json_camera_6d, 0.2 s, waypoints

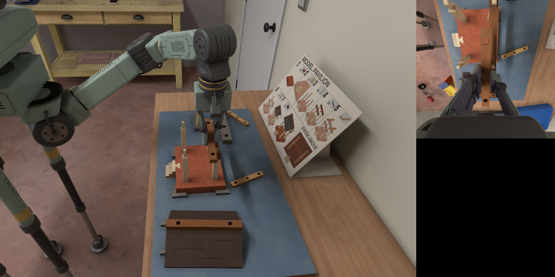R 7 -9 694, -3 76 65, 100 -3 8, 17. Base. Camera 670, 3 -76 -65
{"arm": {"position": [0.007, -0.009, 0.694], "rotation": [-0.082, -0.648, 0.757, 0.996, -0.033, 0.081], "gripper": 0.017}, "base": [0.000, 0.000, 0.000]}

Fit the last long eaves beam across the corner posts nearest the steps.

{"arm": {"position": [-0.038, -0.028, 0.721], "rotation": [-0.092, -0.649, 0.755, 0.995, -0.030, 0.096], "gripper": 0.000}, "base": [0.000, 0.000, 0.000]}
